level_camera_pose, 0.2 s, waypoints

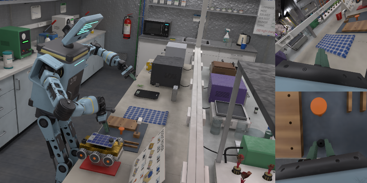R -123 928 1601, 33 94 -2, -1 -2 -100, 24. L 41 741 2150, 59 31 -74, -71 64 -30, 0. Base. Camera 953, 3 37 93, 100 -9 0
R469732650533594498499498400024 L510685788559531426429564470000 B500500500

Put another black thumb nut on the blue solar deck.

R469725649533594498497498400014 L510685787558531425429564471000 B500501500
